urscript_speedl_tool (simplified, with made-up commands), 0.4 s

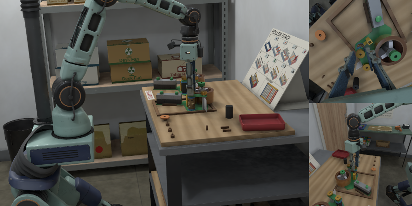R 119 506 1730, 0 100 0, 26 0 97, 32. Base. Camera 614, -2 31 95, 100 5 0

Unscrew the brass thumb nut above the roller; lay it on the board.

speedl(in_tool([0.000, 0.000, -0.001, 0.00, -0.01, 2.08]), a=5)
rq_move(197)
set_base([0.000, 0.000, 0.000])
